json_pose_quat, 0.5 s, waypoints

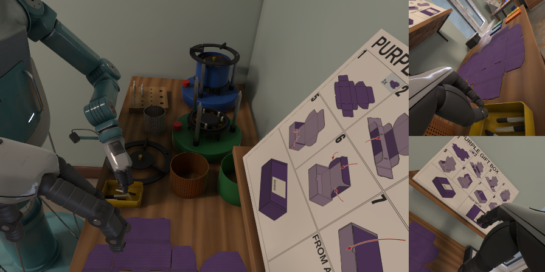R 523 -408 445, 29 0 -96, 96 0 29, 96, tips 15 -12 123, 21 106 124, 4 106 125. L 430 -40 63, 16 -17 -97, -68 69 -24, 0, tips 15 -37 124, 16 -55 126, 7 -45 64. Base. Camera 654 -555 710, -3 78 -63, 99 12 10
{"right": {"position": [0.523, -0.408, 0.445], "rotation": [0.105, 0.699, 0.700, 0.106], "gripper": 0.096, "thumb": [0.015, -0.012, 0.123], "index": [0.021, 0.106, 0.124], "middle": [0.004, 0.106, 0.125]}, "left": {"position": [0.430, -0.040, 0.063], "rotation": [0.043, -0.377, 0.919, -0.111], "gripper": 0.000, "thumb": [0.015, -0.037, 0.124], "index": [0.016, -0.055, 0.126], "middle": [0.007, -0.045, 0.064]}, "base": [0.000, 0.000, 0.000]}

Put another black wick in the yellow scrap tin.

{"right": {"rotation": [0.104, 0.699, 0.700, 0.105]}, "left": {"position": [0.429, -0.040, 0.063], "gripper": 0.005, "thumb": [0.015, -0.032, 0.124], "index": [0.015, -0.061, 0.126], "middle": [0.007, -0.045, 0.065]}}
